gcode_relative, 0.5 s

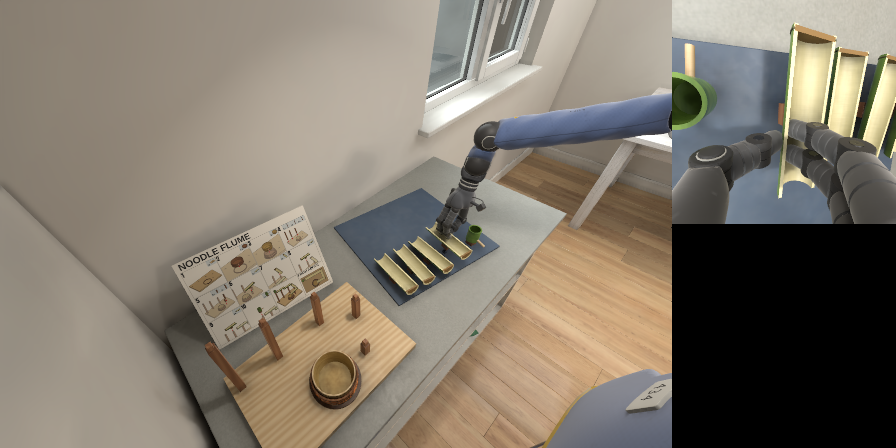R 663 -490 866, -3 32 -95, 17 94 31, 0, tips 0 -12 176, 15 11 178, -15 10 178. Base. Camera 279 275 1678, 59 -41 -69, -62 -78 -7

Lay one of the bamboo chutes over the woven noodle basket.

G91 G1 X-3.0 Y20.2 Z22.9 A-1.0 B-0.1 C3.8 S0.6
M100 (thumb) 0.0 4.3 -1.2
M100 (index) 0.0 -3.5 -1.1
M100 (middle) 0.0 -2.5 -1.3
